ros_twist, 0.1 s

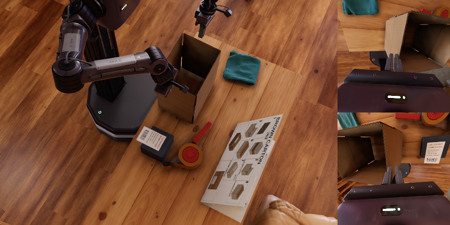R 443 -194 306, -1 28 -96, 5 -96 -28, 9. L 428 108 305, 2 -28 -96, 5 -96 28, 4. Base. Camera 804 -821 1624, -21 36 -91, 86 51 0

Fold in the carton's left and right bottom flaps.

right_twist: {linear: {x: -0.022, y: 0.000, z: -0.059}, angular: {x: 0.24, y: 0.01, z: 0.01}}
right_gripper: {position: 0.006}
left_twist: {linear: {x: -0.020, y: 0.001, z: -0.058}, angular: {x: -0.22, y: -0.01, z: 0.00}}
left_gripper: {position: 0.001}
cmd_vel: {linear: {x: 0.000, y: 0.000}, angular: {z: 0.00}}
